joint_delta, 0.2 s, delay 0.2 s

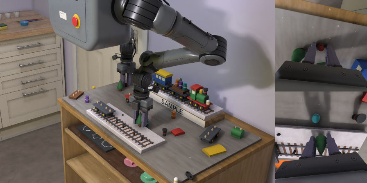R joints 62 15 -119 113 -67 -39 -8, 202 -62 57, 0 0 -100, 26 -97 0, 33. L joints 73 47 -121 85 -46 -7 38, 432 345 30, -1 0 -100, 100 0 -1, 30. Torso joints 761. Base. Camera -706 -1137 871, 58 70 -43, 78 -62 4

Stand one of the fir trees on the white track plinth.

R494500496489512497487510 L499500500499502500499483
